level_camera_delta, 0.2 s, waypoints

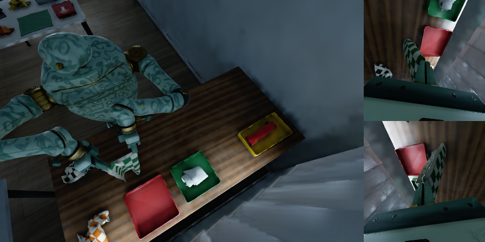R -320 680 113, 38 90 -22, -46 39 80, 3. L -204 681 182, 0 90 -44, 46 -38 -80, 2. Base. Camera 1005, 0 91 42, 100 0 0

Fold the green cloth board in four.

R510504481496501498501 L513504482497499497502 B500500500
